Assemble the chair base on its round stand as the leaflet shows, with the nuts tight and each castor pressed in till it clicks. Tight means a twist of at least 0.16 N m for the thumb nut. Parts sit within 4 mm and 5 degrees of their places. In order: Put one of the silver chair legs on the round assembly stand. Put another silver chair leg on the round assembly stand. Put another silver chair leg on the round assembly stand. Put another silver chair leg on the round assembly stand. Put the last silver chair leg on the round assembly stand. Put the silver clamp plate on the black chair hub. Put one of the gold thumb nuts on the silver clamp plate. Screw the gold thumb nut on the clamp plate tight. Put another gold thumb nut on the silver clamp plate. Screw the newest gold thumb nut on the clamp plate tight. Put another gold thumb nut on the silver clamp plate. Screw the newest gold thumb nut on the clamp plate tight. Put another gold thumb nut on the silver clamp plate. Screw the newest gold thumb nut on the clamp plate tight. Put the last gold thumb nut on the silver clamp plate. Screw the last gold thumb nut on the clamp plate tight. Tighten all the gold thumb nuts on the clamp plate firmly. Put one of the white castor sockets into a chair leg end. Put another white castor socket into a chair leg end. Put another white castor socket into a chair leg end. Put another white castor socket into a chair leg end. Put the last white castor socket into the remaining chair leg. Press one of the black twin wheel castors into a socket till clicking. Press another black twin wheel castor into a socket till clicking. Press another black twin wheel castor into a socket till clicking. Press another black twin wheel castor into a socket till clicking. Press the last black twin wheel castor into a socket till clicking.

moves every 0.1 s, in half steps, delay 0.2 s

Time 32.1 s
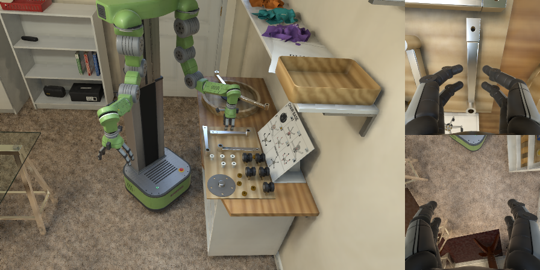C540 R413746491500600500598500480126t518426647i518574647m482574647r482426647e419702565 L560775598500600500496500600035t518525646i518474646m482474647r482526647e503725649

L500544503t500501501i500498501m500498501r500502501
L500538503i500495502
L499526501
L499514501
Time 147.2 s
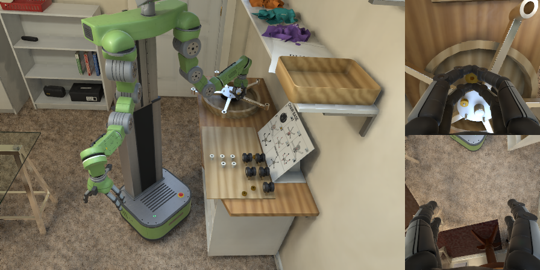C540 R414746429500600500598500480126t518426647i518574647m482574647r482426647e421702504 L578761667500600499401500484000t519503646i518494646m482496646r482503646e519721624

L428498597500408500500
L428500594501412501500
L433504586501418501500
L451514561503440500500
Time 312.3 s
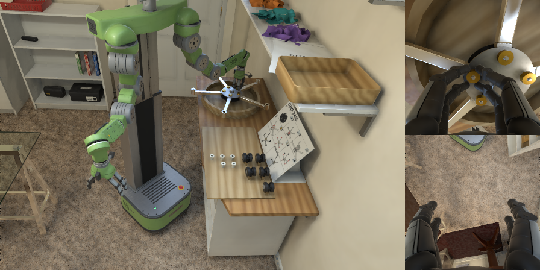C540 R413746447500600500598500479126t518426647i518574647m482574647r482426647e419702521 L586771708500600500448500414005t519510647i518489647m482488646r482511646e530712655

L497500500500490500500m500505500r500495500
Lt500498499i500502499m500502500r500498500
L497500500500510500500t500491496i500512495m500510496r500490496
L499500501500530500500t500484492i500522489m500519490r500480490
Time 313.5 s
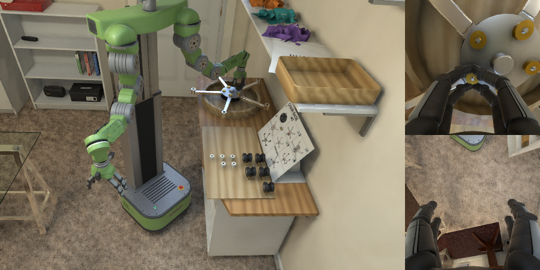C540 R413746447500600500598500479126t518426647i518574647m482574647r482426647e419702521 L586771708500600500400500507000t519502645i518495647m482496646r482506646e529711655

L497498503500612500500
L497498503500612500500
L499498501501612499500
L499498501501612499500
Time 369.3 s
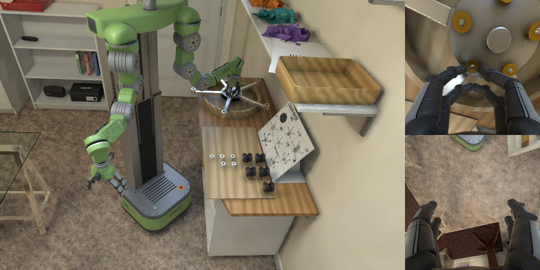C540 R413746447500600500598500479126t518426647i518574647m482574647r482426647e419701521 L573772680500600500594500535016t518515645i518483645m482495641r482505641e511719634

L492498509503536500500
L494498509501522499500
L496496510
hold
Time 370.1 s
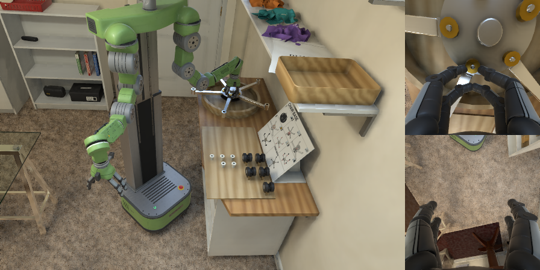C540 R413746447500600500598500479126t518426647i518574647m482574647r482426647e419701522 L571772679500600500600500505016t518516645i518484645m482495641r482505641e510719634

L493496513501534501500
L496498513501522501500
hold
hold
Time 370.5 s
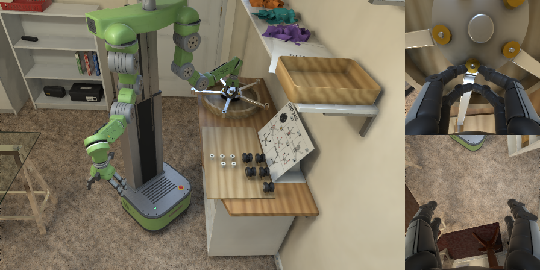C540 R413746447500600500598500479126t518426647i518574647m482574647r482426647e419701522 L570772679500600499599500487016t519516645i518484645m482495641r482505641e510718633

L499496513501516499500
L496496513501530499500
L495498514503536500500
L496498516503534500500
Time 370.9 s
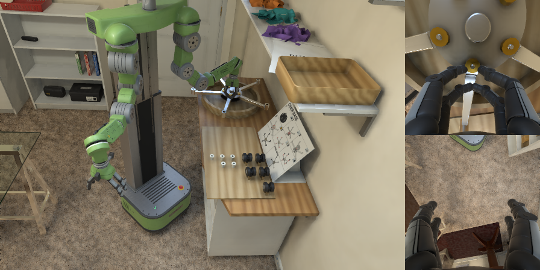C540 R413746447500600500598500479126t518426647i518574647m482574647r482426647e419701522 L569771679500600499597500476016t519516645i518484645m482495641r482505641e509718633

L499496516503522500500
L503496514501510499500
L503498514
hold
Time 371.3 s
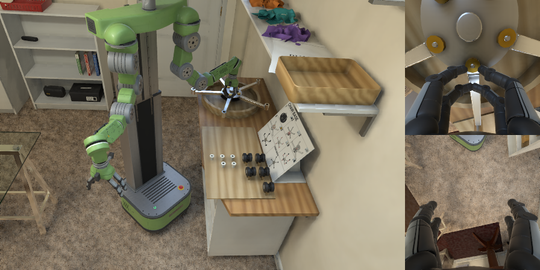C540 R412747447500600500598500479126t518426647i518574647m482574647r482426647e419701521 L568772679500600499592500462016t519516645i518484645m482495641r482505641e509718633

L503496514503506500500
L502496516503518500500
L499498516503530500500
L500496517501536499500
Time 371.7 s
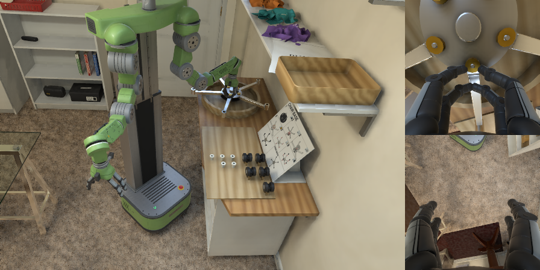C540 R413747447500600500598500479126t518426647i518574647m482574647r482426647e419701521 L568772679500600499590500457016t519516645i518484645m482495641r482505641e508718633

L500496517501534499500
L507494521504522499500
hold
Li500533478m500527482
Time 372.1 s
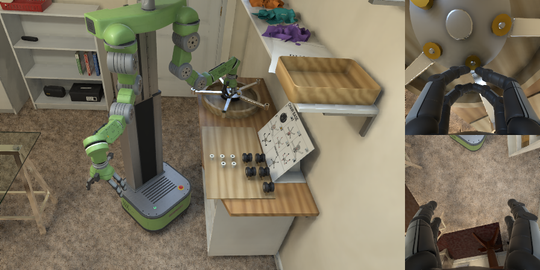C540 R412747446500600501598500479126t518426647i518574647m482574647r482426647e419701522 L566772679499600499579500439005t517511644i518490644m482495641r482505641e507717632

hold
L503504506500500500500
hold
Lt501481489i500531479m500530480r500470481
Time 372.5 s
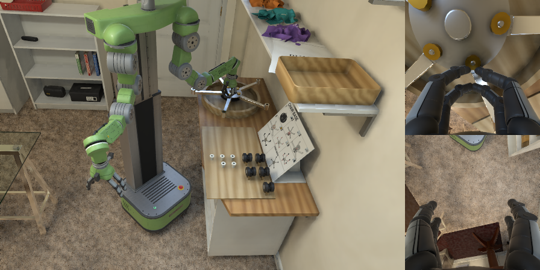C540 R412747446500600500598500479126t518426647i518574647m482574647r482426647e420701522 L565772678499600499580501439000t518506641i518494642m482495641r482505641e507718632

Lt501487494i500530481
Li500530480
L501502501500500500500t501486493i500532479m500531480r500469480
Lt501486491i500533477m500531479r500469479
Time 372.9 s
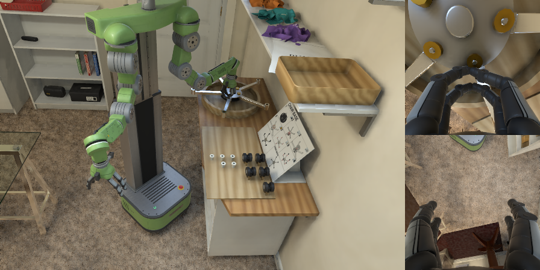C540 R412747447500600500598500479126t518426647i518574647m482574647r482426647e420701522 L565772679499600499580500440000t518500640i518494643m482495642r482505642e507718632

Li500532477
Lt501487491i500531477m500531478r500470478
L500500503500500500500t501488491m500530478r500471478
Lt501488491i500530478m500529478
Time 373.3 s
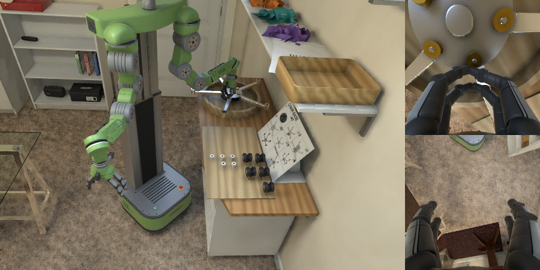C540 R412746447500600500598500479126t518426647i518574647m482574647r482426647e420701521 L565772678499600499580500440000t518500639i518494643m482495642r482505642e506718631

Lt500489491r500472479
Li500529478m500528478r500473479
Lt500490492i500527479m500527478r500474479
L510496513501502499500t501497496i500519486m500518486r500482486
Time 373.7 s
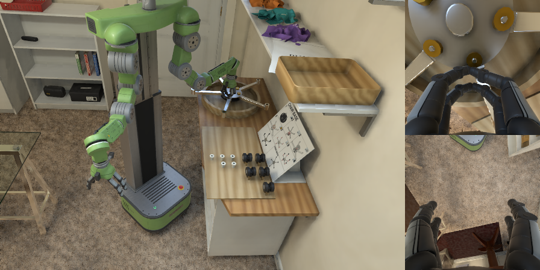C540 R413746447500600500598500479126t518426647i518574647m482574647r482426647e420701521 L565772678499600499580500440000t518501638i518495643m482496642r482505642e506718631

L519490524503504497500t501513503i500498499m500497499r500503499
L520490525t501528507i500478505m500477505r500523505
L520490522t501531508i500472507m500473506r500527506
Lt501530509i500475505m500478505r500521505
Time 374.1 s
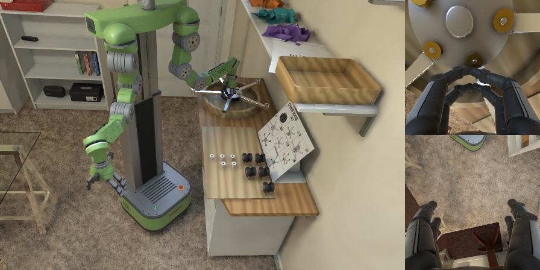C540 R412747446500600501598500479126t518426647i518574647m482574647r482426647e419701521 L565772679499600499579500439000t517506637i518491643m482491641r482510641e507717632

Lt502526509i500490501m500491502r500509502
Lt501502503i500500499m500499501r500501501
Lt500494500i500504499m500502500r500498500
Lt500491499i500506499r500497500
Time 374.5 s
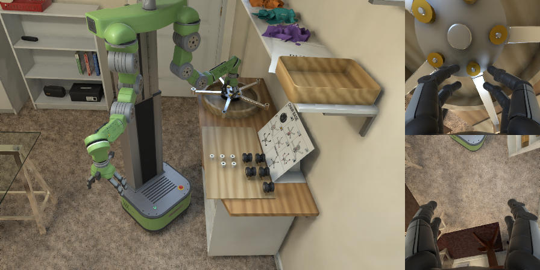C540 R413746448500600500598500479126t518426647i518574647m482574647r482426647e420701522 L568771682500600500579500439051t519536647i518469647m482470647r482530646e509717633

Li500507499m500502500
Lt500497500i500504500m500502500r500498500
Lt500498500i500501500m500502500r500498500
Lm500502500
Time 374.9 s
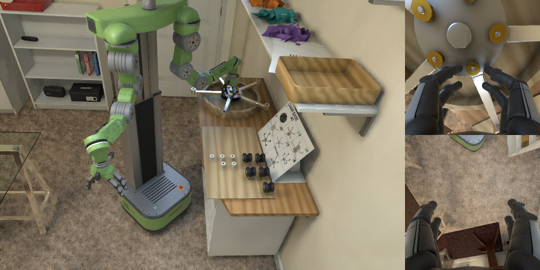C540 R412746447500600500598500479126t518426647i518574647m482574647r482426647e419701521 L567771681500600500579500439036t519527646i518475647m482473646r482527646e508717633

hold
Lt500499500
Lm500501500r500499500
L500498500500494500500i500501500m500501500
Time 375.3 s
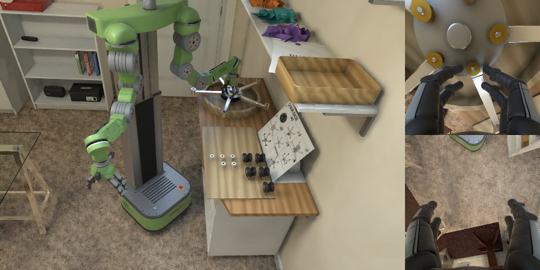C540 R413746447500600500598500479126t518426647i518574647m482574647r482426647e419701521 L568771682500600500579500439035t519526646i518475647m482474646r482526646e508717633

L506500500500474500500
L510500498500456500500
L508500497500448500500
L506500497500448500500
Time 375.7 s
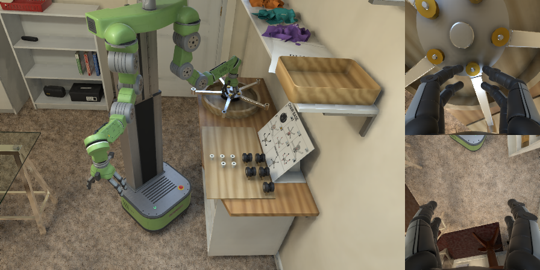C540 R413746447500600500598500479126t518426647i518574647m482574647r482426647e419701521 L569771681500600500589500454033t519525646i518476647m482475646r482525646e509717634

L506500500500450500500
L504498501500458500500
L501498499500478500500
L501500499
